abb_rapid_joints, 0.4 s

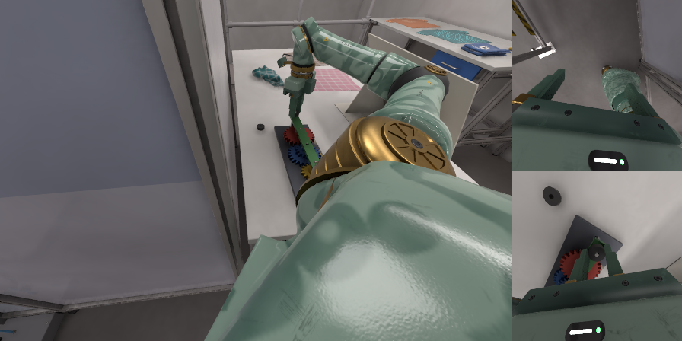R joints 117 108 -97 93 -137 122 134, 296 -650 937, -1 -1 -100, -19 -98 1, 28. L joints 1 132 0 119 144 -73 44, 409 389 998, 1 0 -100, 0 -100 0, 110. Torso joints 249. Base. Head -62 48. Camera 141 -70 1281, 31 -59 -74, -88 -47 0
T_ROB_R: MoveAbsJ [117.1,107.8,-96.5,93.0,-136.9,122.2,133.9], vmax, fine, tool0;
T_ROB_R: g_MoveTo 28.5;
T_ROB_L: MoveAbsJ [1.4,131.7,0.4,118.5,144.1,-73.0,44.4], vmax, fine, tool0;
T_ROB_L: g_MoveTo 110.0;
Set_torso [248.8];
Set_base [0.0,0.0,0.0];
Set_head [-62.0,48.0];

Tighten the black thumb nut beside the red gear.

T_ROB_R: MoveAbsJ [117.6,107.8,-96.8,92.9,-137.2,122.5,139.3], vmax, fine, tool0;
T_ROB_R: g_MoveTo 15.1;
